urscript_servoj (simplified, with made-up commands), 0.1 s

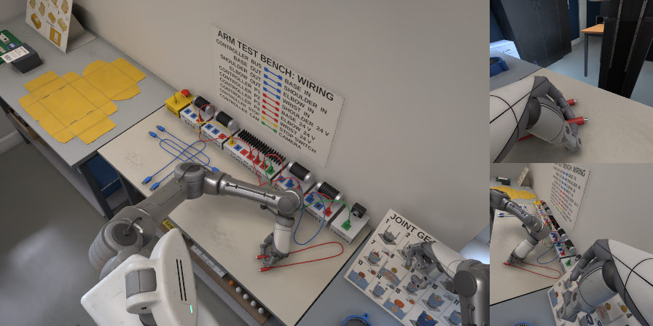R joints 50 78 -18 106 117 -83 2, 562 -331 1124, -25 23 -94, 67 74 0, 10, tips 17 32 122, 18 69 123, 7 47 80, -11 43 71. L joints 57 31 -61 95 110 -93 -45, 453 49 803, -40 29 -87, 59 80 -1, 0, tips 18 -40 121, 20 -62 123, 7 -47 72, -11 -44 64. Torso joints 680. Base. Camera 5 -279 2058, 45 41 -79, 68 -73 0
right: servoj([0.8668, 1.3585, -0.3115, 1.8483, 2.0449, -1.4441, 0.0337])
right: rq_move(230)
right: set_thumb([0.017, 0.032, 0.122])
right: set_index([0.018, 0.069, 0.123])
right: set_middle([0.007, 0.047, 0.080])
right: set_ring([-0.011, 0.043, 0.071])
left: servoj([0.9947, 0.5377, -1.0592, 1.6563, 1.9256, -1.6290, -0.7868])
left: rq_move(255)
left: set_thumb([0.018, -0.040, 0.121])
left: set_index([0.020, -0.062, 0.123])
left: set_middle([0.007, -0.047, 0.072])
left: set_ring([-0.011, -0.044, 0.064])
set_torso([0.680])
set_base([0.000, 0.000, 0.0000])

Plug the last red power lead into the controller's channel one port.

left: servoj([0.9942, 0.5373, -1.0597, 1.6554, 1.9248, -1.6291, -0.7876])
left: set_thumb([0.019, -0.055, 0.115])
left: set_index([0.022, -0.047, 0.115])
left: set_middle([0.007, -0.047, 0.069])
left: set_ring([-0.011, -0.045, 0.062])
set_base([0.000, 0.000, -0.0001])
